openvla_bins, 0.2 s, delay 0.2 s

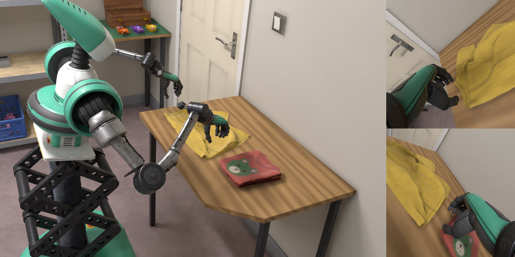R 86 35 1751, 7 83 56, 63 -47 62, 39, tips 16 20 124, 21 74 125, 4 74 125, -13 74 121, -27 77 110. L -101 -165 2074, 1 84 54, -91 24 -35, 39, tips 15 -20 124, 21 -73 125, 4 -74 125, -13 -74 122, -28 -76 109. Base. Camera 1799, 5 -86 -51

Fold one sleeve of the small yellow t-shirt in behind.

130 128 139 125 129 136 97 128 127 128 128 128 129 128 128 127 128 128 128 128 128 128 141 134 128 126 137 137 96 128 129 128 128 127 128 128 128 128 128 128 128 128 128 128 128 128 128
